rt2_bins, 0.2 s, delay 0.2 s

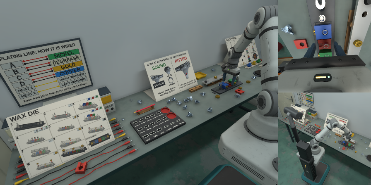R 442 -372 53, 0 0 -100, 99 -11 0, 62. Base. Camera -67 761 670, 72 -44 -53, -57 -82 -9

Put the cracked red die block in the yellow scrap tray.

0 128 128 120 128 128 128 111 128 128 128
